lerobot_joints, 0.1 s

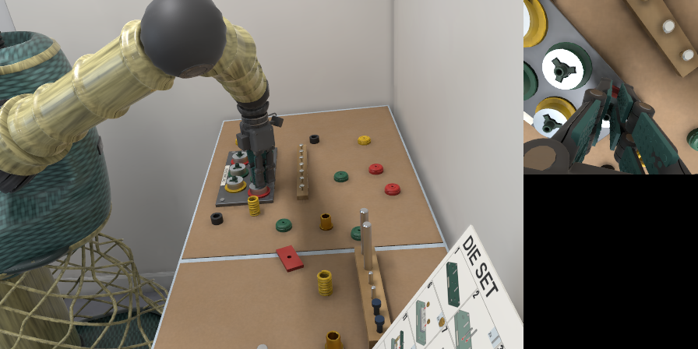R joints 123 34 49 125 -76 -59 60, 582 -95 52, -1 0 -100, 29 -96 0, 10. Torso joints 531. Base. Camera 447 -1187 676, 10 87 -49, 97 -19 -13
{"j1.pos": 123.5, "j2.pos": 34.3, "j3.pos": 49.3, "j4.pos": 124.9, "j5.pos": -76.2, "j6.pos": -59.2, "j7.pos": 59.9, "grip.pos": 9, "t1.pos": 531.4, "forward.pos": 0.0, "left.pos": 0.0, "turn_left.pos": 0.0}

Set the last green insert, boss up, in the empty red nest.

{"j1.pos": 123.4, "j2.pos": 34.3, "j3.pos": 49.3, "j4.pos": 124.7, "j5.pos": -76.2, "j6.pos": -59.2, "j7.pos": 59.9, "grip.pos": 23, "t1.pos": 531.4, "forward.pos": 0.0, "left.pos": 0.0, "turn_left.pos": 0.0}
